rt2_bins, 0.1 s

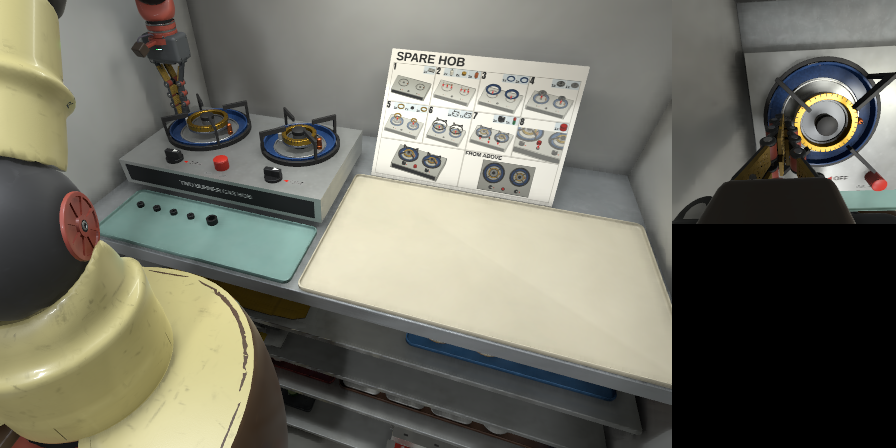R 741 307 939, -1 1 -100, -11 -99 0, 0. Base. Camera -120 -295 1381, 73 17 -66, 22 -98 -1

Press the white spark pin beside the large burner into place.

0 127 128 127 128 128 128 254 128 128 128
